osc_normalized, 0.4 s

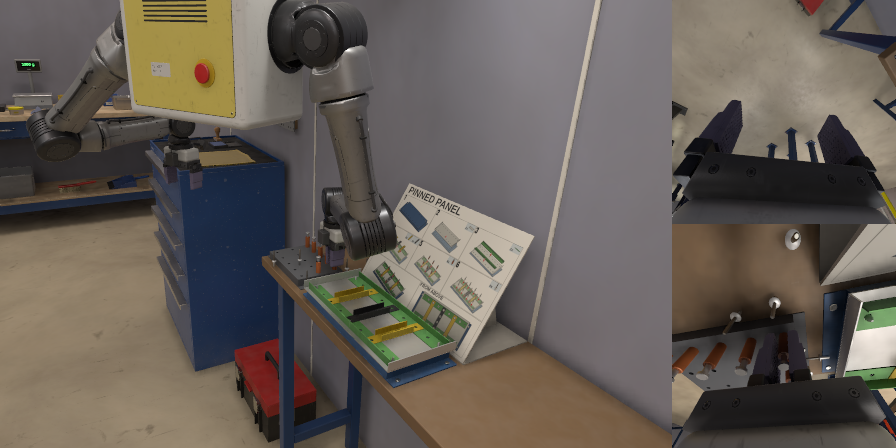R 343 -80 52, 0 0 -100, -50 -86 0, 13. L 265 411 210, 0 0 -100, 0 -100 0, 94. Base. Camera -724 -710 625, 81 48 -35, 52 -85 3

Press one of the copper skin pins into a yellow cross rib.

[0.000, 0.000, 0.043, 0.000, 0.000, 0.000, 0.99, 0.000, 0.000, 0.000, 0.000, 0.000, 0.000, -1.00, 0.000, 0.000, 0.000]
